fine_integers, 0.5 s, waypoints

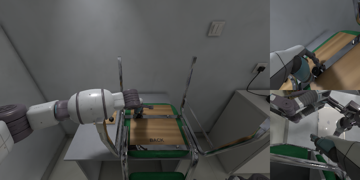R 441 -319 696, 62 69 -37, -61 72 33, 0, tips 83 118 98, 33 101 130, 7 105 137. L 741 -17 837, 0 0 -100, -99 14 0, 3, tips 1 -42 153, 42 -76 154, 9 -55 87. Base. Head 0 35. Camera 226 0 1401, 81 0 -58, 0 -100 0
44084,-31928,69606,-4828,19778,7846,0,8290,11795,9833,3313,10108,12953,717,10501,13707,74087,-1740,83666,20610,-23652,-23,331,143,-4206,15254,4215,-7620,15396,872,-5534,8714,0,0,0,13,6187

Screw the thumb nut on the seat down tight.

44079,-31928,69627,-4830,19776,7845,0,8366,11800,9864,3347,10124,12993,721,10519,13712,74087,-1740,83704,20607,-23658,-14,0,2253,-4071,15128,2376,-7680,15281,871,-5535,8697,10,-2,0,9,6192
